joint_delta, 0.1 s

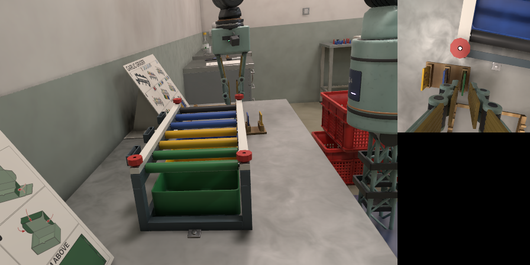R joints -23 42 123 -1 16 111, 614 249 118, 0 0 -100, 100 5 0, 20. Torso joints 235. Base. Camera 602 1302 372, 13 -94 -32, -99 -10 -9

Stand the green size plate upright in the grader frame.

R500504500499496501500 B500500500
